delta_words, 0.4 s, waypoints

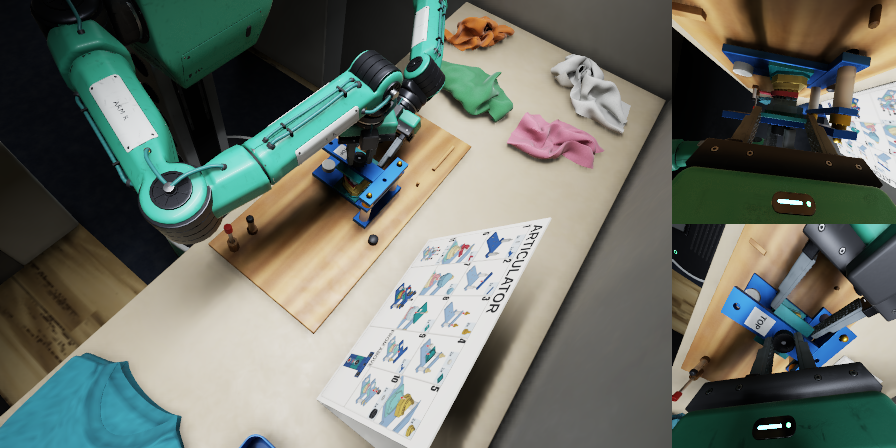R 100 677 548, 0 100 0, 99 0 15, 30. L 125 702 580, -55 47 -69, 78 -1 -63, 65. Base. Camera 1612, 6 87 49, 100 -7 0

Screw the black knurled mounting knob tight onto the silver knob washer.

R down 1 tipaway 1 cw 40 close 30 L right 1 tipaway 0 close 10 B500500500
